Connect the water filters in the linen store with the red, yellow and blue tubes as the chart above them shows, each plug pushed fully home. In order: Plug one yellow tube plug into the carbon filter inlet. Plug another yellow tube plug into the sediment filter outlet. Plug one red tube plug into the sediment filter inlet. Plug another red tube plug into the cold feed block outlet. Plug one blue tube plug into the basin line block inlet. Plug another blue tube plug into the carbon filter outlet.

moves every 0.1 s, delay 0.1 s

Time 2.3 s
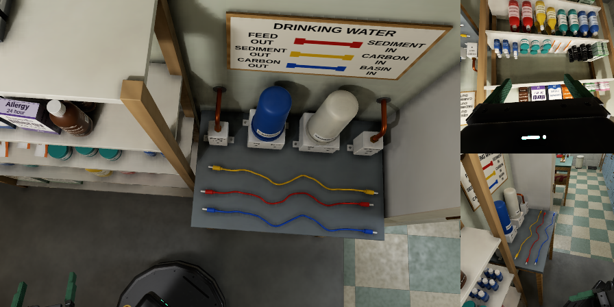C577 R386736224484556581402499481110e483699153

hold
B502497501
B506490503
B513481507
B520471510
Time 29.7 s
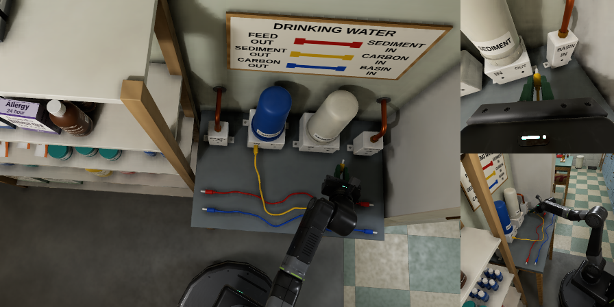C577 R590802306522560577596500472014e521748188

R485532505499483500500
R490526504500488500500
R494519502500494500500
R497509500
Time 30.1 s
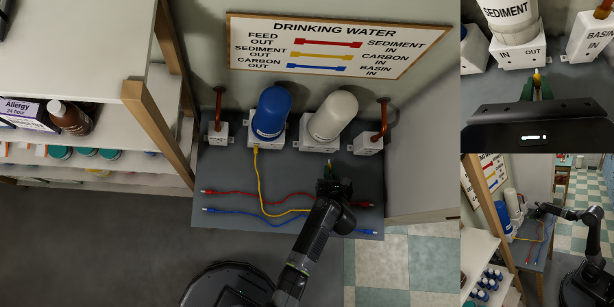C577 R584815309506560580600500492014e525750192

R499503499500499500500
R500500499
hold
R500498501
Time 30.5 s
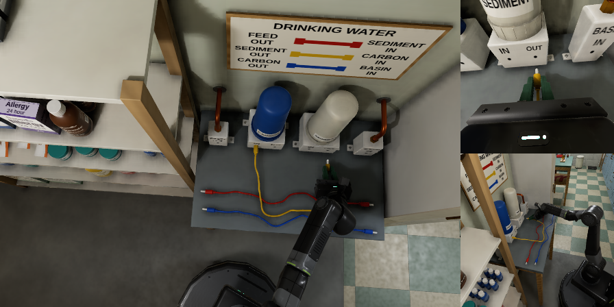C577 R584817309505560580600500493014e525750193

R500497509
R500497518
R500498520
R500498518
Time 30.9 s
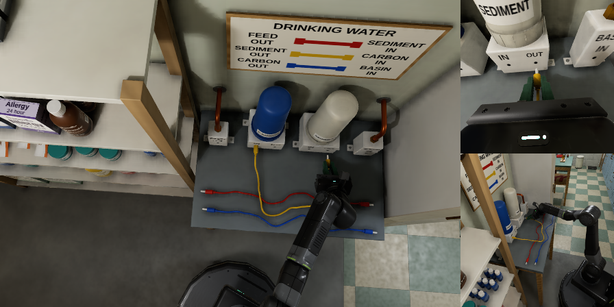C577 R584816314505560580600500493014e526752196

R500498515
R501499513
R501499513
R501499513
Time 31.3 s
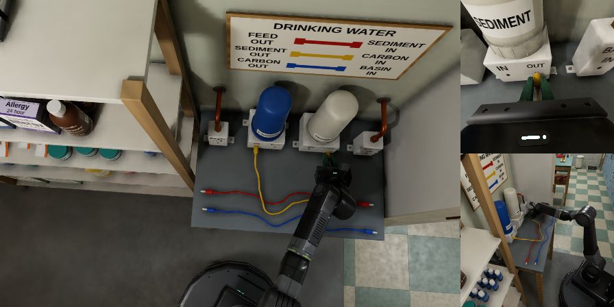C577 R585816320505560579600500494014e528754201

R501499511
hold
R500499501
R500499497
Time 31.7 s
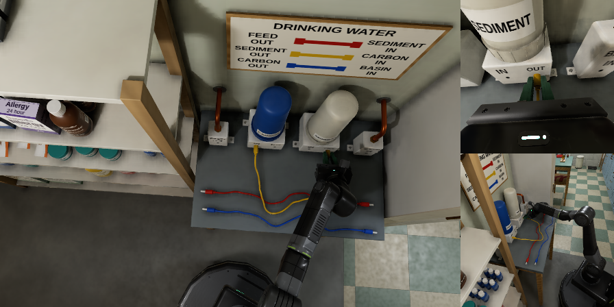C577 R585816321505561579600500494014e528755203

R499499496
hold
hold
R499499497500500500519
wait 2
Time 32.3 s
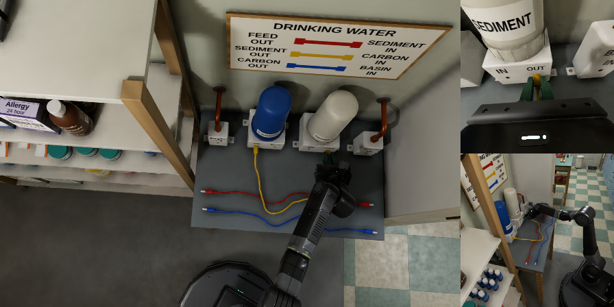C577 R585816321506560580600500493014e528754202

hold
hold
hold
hold
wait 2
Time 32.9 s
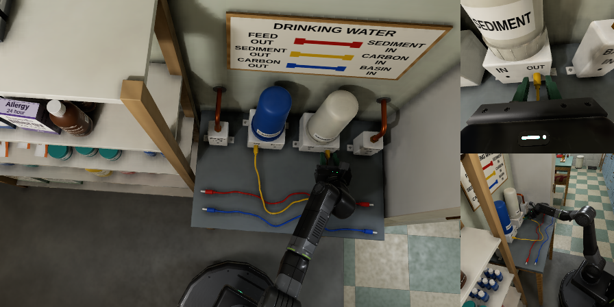C577 R585816321506560580600500493033e528754201

hold
R500495497500501500500
R501488493500503500500
R503484489500507500500
R505485487500513500500
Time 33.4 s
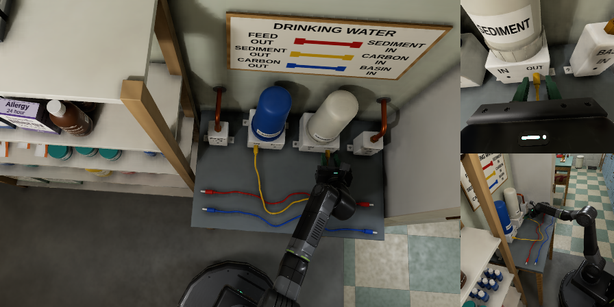C577 R585813319508560580599500490033e527753200

R507487486500517500500
R508487485500518500500
R510488484500518500500
R511490483500518499500
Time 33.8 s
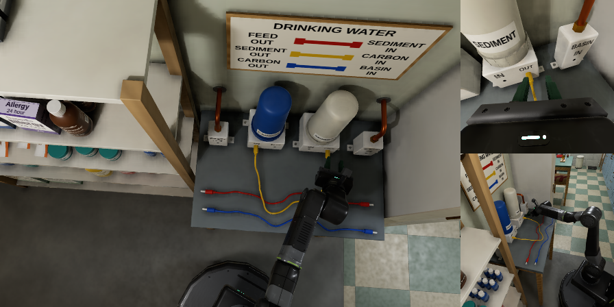C577 R589807312530560574593500463033e521750194

R511492483500519500500
R512493482500519500500
R513495482500518500500
R513495482500518500500
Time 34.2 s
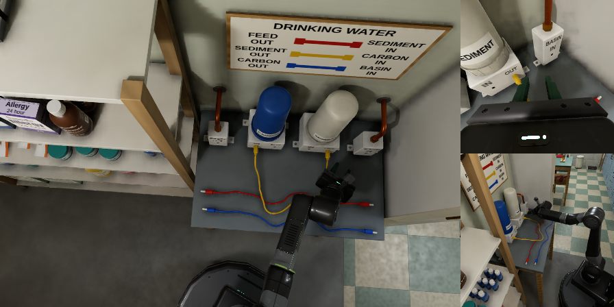C577 R594804304548561563579500439033e519749191

R513496481500519500500
R513498481500519500500
R513499481500518500500
R513499481500518499500
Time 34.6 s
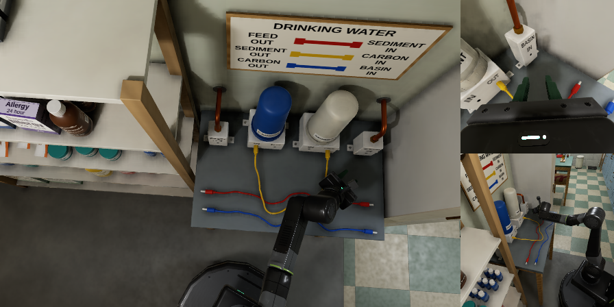C577 R599803298562561549562500422033e519749191

R513500481500519499500
R513502481500519500500
R513503481500518500500
R513503481500518500500
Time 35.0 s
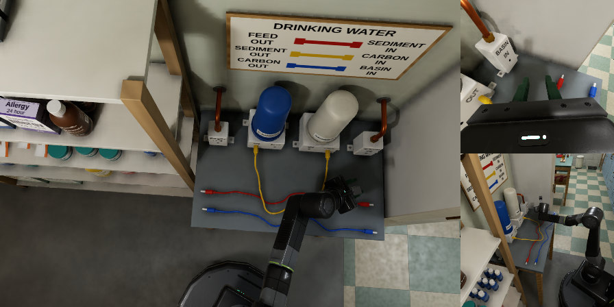C577 R605804290573561530538500408033e520750193

R512504482500518500500
R512506482500518500500
R512508483500518500500
R511508485500518500500
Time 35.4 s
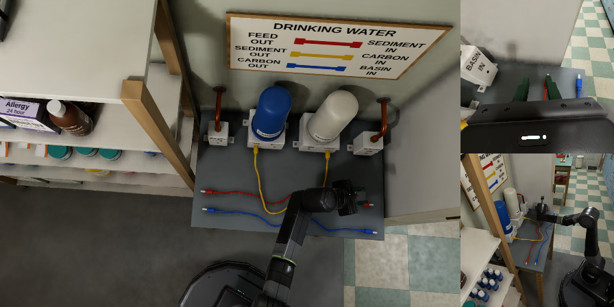C577 R611806282579561510512500401033e522751197

R508510488500515500500
R506509492500510500500
R503507495500505500500
hold
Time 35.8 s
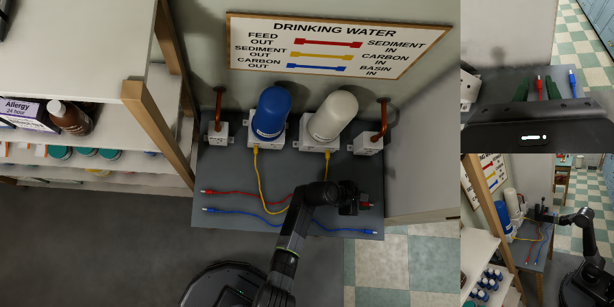C577 R614810278579561495493500400033e525754203

R500500499
hold
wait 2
R502507499500501500500
R504515499
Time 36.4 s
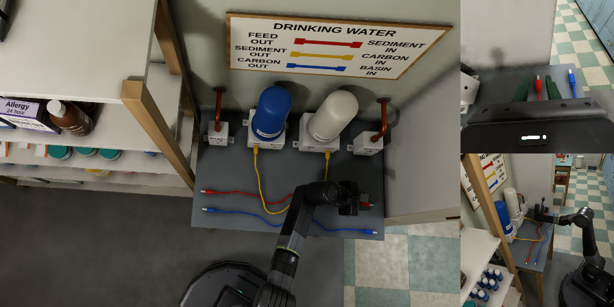C577 R615811278579561494492500400033e525755204

R505522499500502500500
R505523498
R505520498500501500500
R503514498
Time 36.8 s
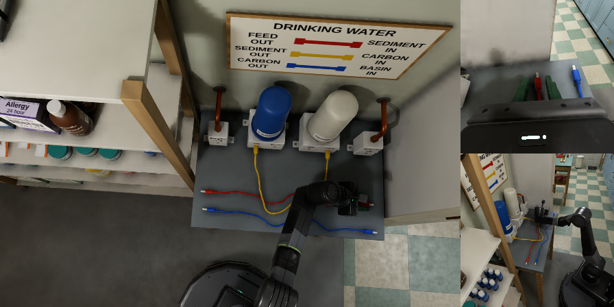C577 R617820278579561492490500401033e527756207

R501506499
hold
hold
R500500499500500500466
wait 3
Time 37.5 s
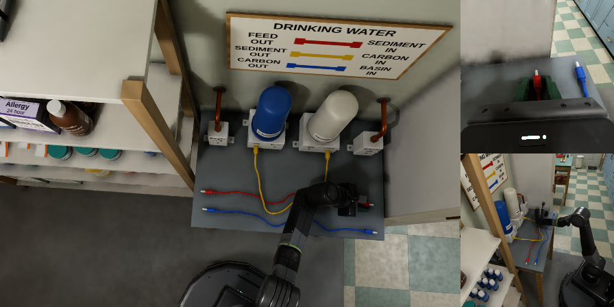C577 R618824277579561492490500401033e528757208

hold
hold
hold
hold
hold
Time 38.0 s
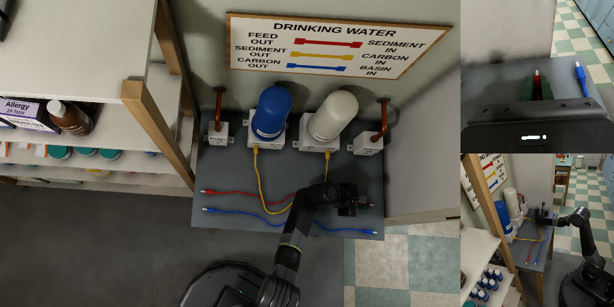C577 R618824277579561492490500401014e528757208

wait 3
R499490502500498500500
R499480504500495500500
R497473506500490500500
R496470508500485500500
R494469510501482500500
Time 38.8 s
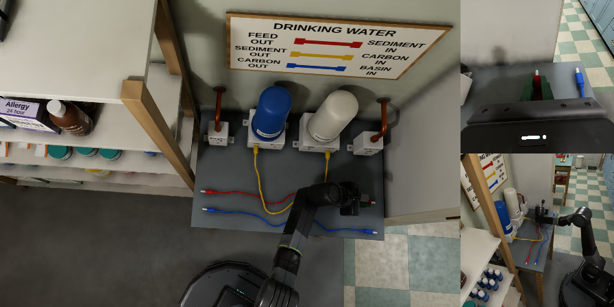C577 R617817279579561498498499400014e527755205

R491470511501481500500
R488471512500481500500
R485472513500481500500
R481475514500481500500
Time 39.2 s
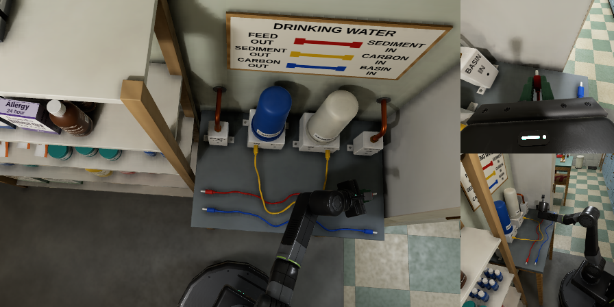C577 R614804284577561520525500403014e523751196

R478478514500481500500
R475481515500481500500
R473485515501481500500
R471490516501482500500
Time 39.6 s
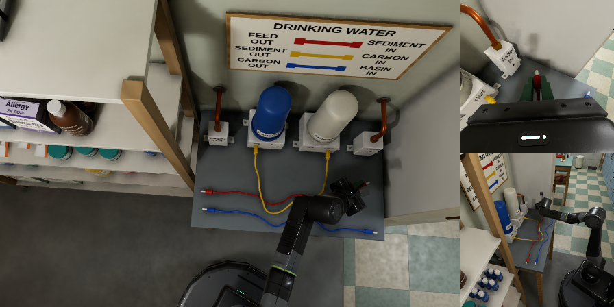C577 R605795291568561540552499414014e519748189

R469494516500482500500
R469500515500481501500
R469504514500481501500
R470509514500481500500
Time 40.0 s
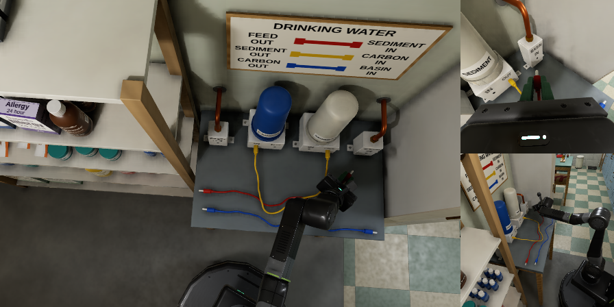C577 R590792299552561560576500434014e515747183

R471514514500481500500
R473518512500481501500
R474520511500481501500
R477523510500481500500
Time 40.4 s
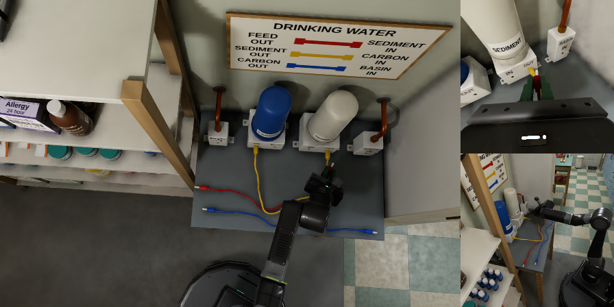C577 R579798304536561571589500455014e514747183

R480525509500481500500
R483526507499482500500
R486525505499483500500
R489521504500488500500
